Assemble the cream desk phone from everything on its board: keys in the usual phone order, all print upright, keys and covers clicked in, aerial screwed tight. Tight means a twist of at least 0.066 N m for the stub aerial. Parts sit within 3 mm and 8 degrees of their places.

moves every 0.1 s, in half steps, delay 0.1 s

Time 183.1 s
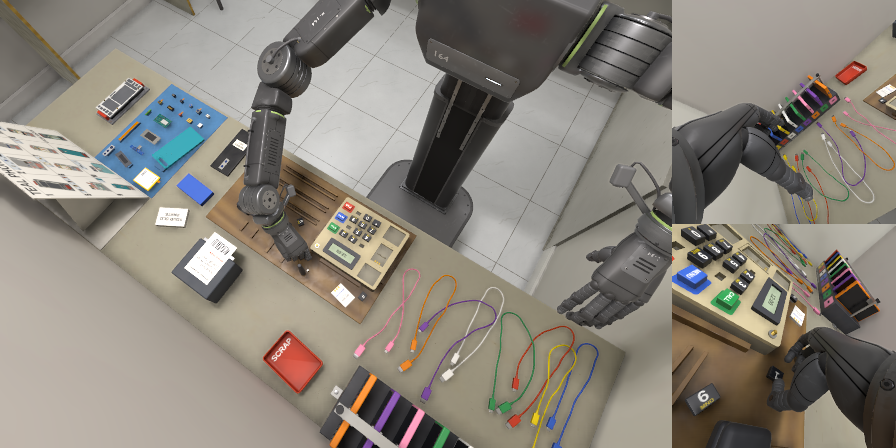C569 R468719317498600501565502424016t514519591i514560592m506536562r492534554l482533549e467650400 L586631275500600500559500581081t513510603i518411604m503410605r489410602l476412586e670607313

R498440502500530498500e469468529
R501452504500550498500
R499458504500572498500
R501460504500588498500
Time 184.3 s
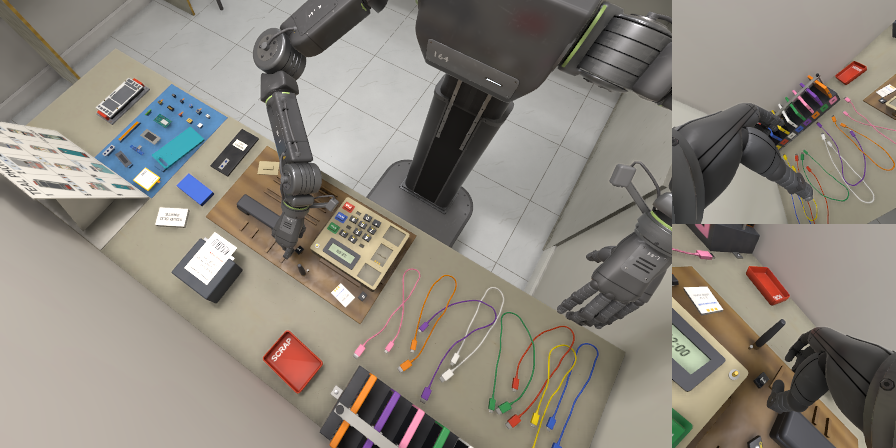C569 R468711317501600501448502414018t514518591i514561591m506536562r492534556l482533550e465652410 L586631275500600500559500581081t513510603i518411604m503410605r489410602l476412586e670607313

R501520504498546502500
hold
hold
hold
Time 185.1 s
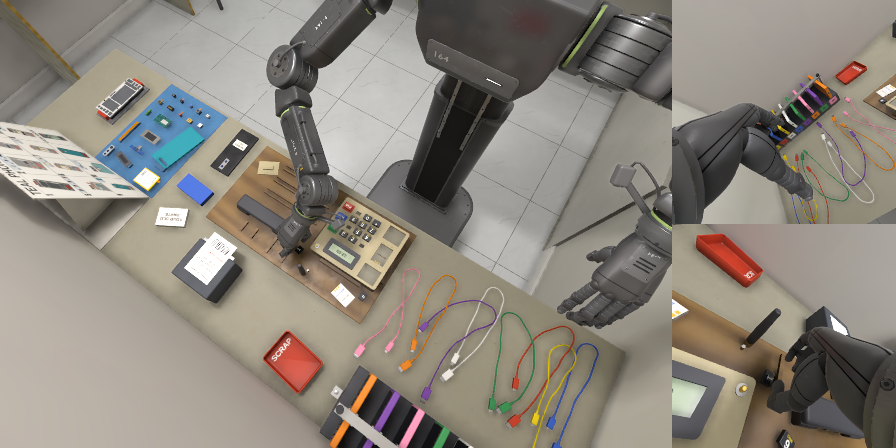C569 R468715317500600500425500434018t514518591i514561591m506536562r492534556l482533550e470658406 L586631275500600500559500581081t513510603i518411604m503410605r489410602l476412586e670607313

R499536504
R499536504
R500532502
R500522502
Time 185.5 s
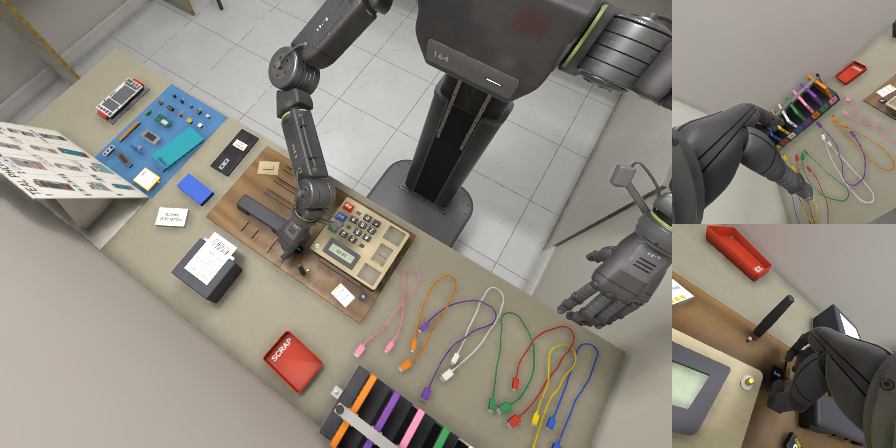C569 R468721318500600501428501431018t514518591i514561591m506536562r492534556l482533550e471659407 L586631275500600500559500581081t513510603i518411604m503410605r489410602l476412586e670607313

R500514502t501503500i500498500
Rt501505500i500495501
R498504502
Ri500495500
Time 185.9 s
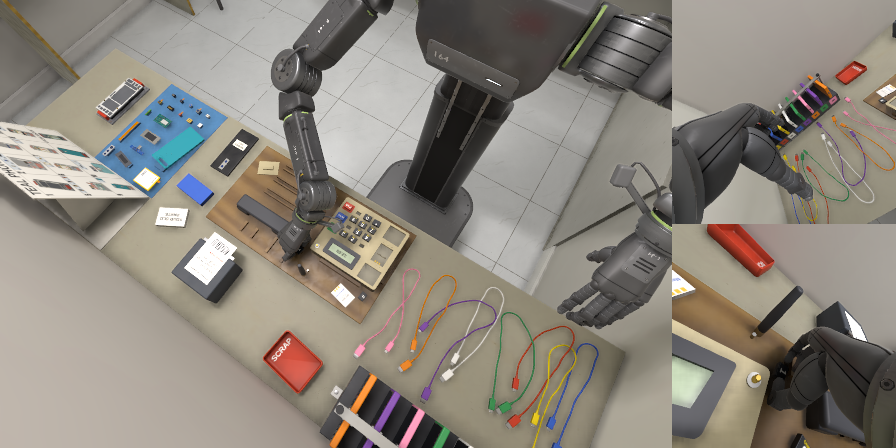C569 R468723317500600501428501431014t514521591i514559591m506536562r492534556l482533550e472660406 L586631275500600500559500581081t513510603i518411604m503410605r489410602l476412586e670607313

Ri501494500
R500498502t500501500i501494500
Rt499498499i500499499
Rt500502498i500498498m500500499r500500499l501500499
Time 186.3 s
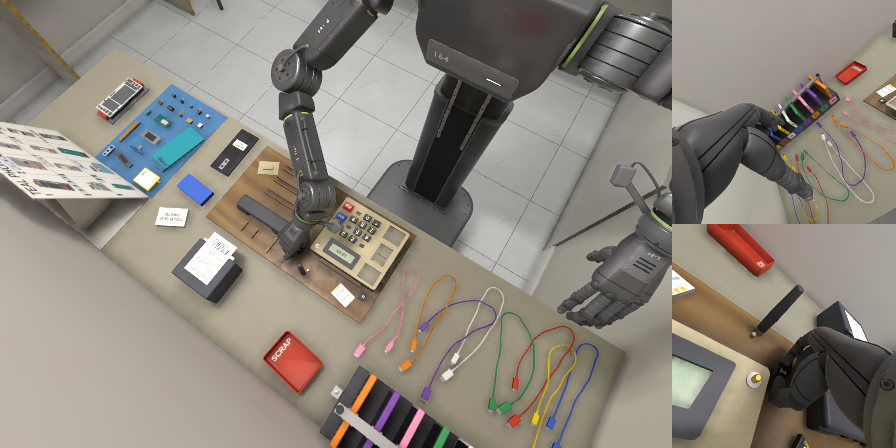C569 R468724317500600501428501431009t514523591i515553592m506536562r492534556l482533550e472660406 L586631275500600500559500581081t513510603i518411604m503410605r489410602l476412586e670607313

Rt500504498m500500497r500500497l501500498
R500492502t501505499i501496499
R500484502m500500497l500500498
R500472502i501495498m500500497r500500498l500500498e488484500
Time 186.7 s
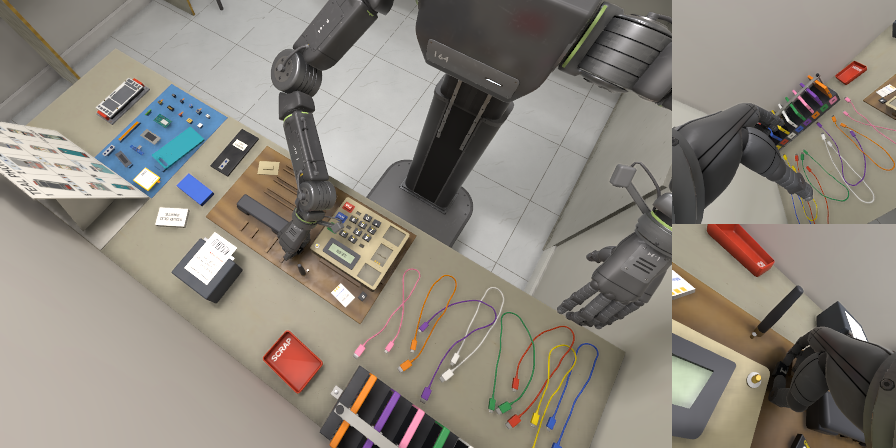C569 R468723317500600501428501431009t515524590i515553592m506536559r492534553l482533548e472660406 L586631275500600500559500581081t513510603i518411604m503410605r489410602l476412586e670607313

R499460504500498500500t500504499r500500498
R501446504500492500500m500500497r500500498l500500498
R507438503500482500500
R521436502500462500500m500501498r500500498l500501498
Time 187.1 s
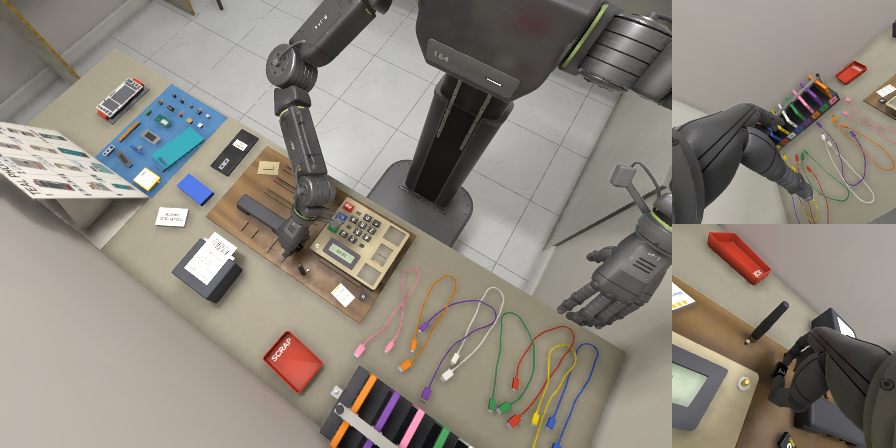C569 R468718318500600501429501430009t515523591i515553592m506536556r492534551l482533547e470657407 L586631275500600500559500581081t513510603i518411604m503410605r489410602l476412586e670607313

R539442502500440500500
R560454504500418500500
R578462504500404498500e470460512
R593474503500396498500r500501499l500501499e474460501
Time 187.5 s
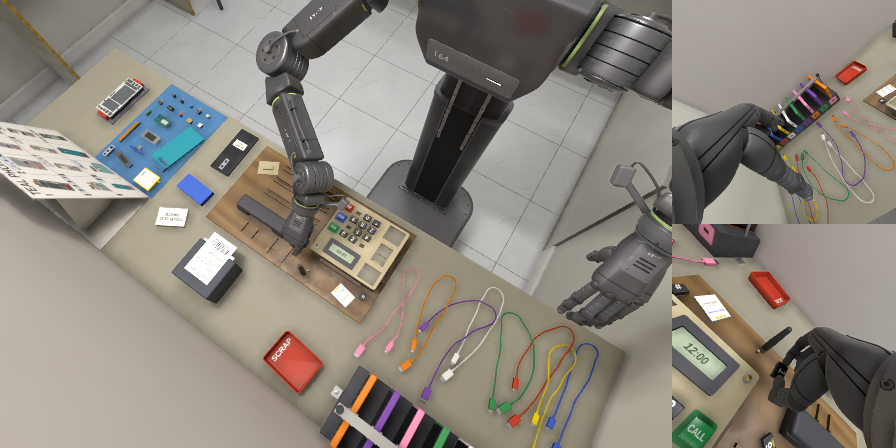C569 R475707317499600501458501409009t515523591i515553592m506537554r492534549l482534545e465652410 L586631275500600500559500581081t513510603i518411604m503410605r489410602l476412586e670607313

R597482505500394498500e481462488
R600490502500392498500e488464474
R598496502500394498500e494466460
R598504502500394498500e504476448
